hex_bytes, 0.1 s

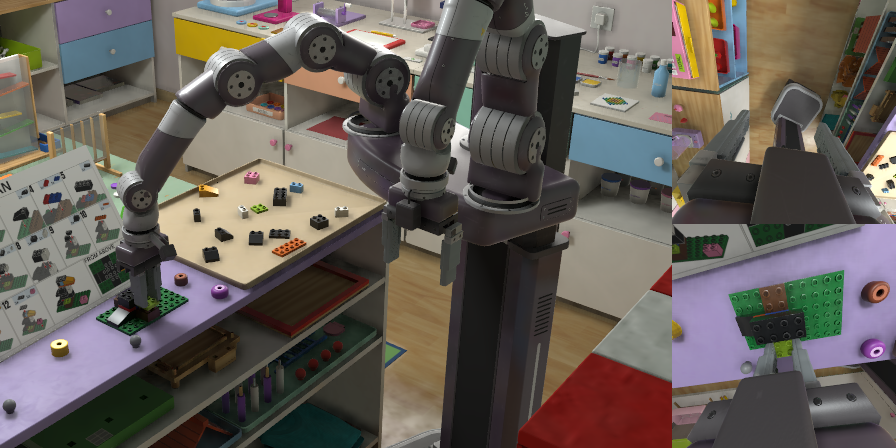R -352 964 1573, 1 100 0, 59 0 81, 24. L 135 703 1249, 0 100 0, -76 0 65, 94. Base. Camera 1777, 1 45 89, 100 -1 0

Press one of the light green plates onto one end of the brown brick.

80A806813800800800DBA800800800800800800000800800800
